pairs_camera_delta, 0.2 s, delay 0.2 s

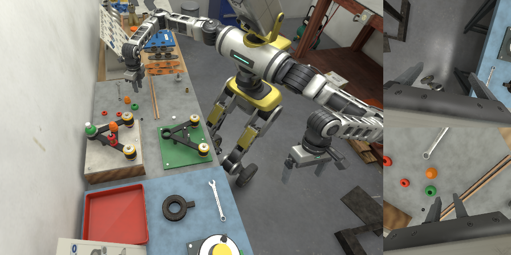R -273 -202 1111, -3 63 78, 35 -72 60, 29. L 353 156 697, 3 80 59, -97 16 -17, 110. Base. Camera 836, 3 -63 -78

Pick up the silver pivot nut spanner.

R: position x=-45 y=-19 z=+23 rotation rx=-0.6 ry=+10.8 rz=+13.9 | L: position x=+0 y=+0 z=+0 | base forward=+0 left=+0 turn_left=+0.0
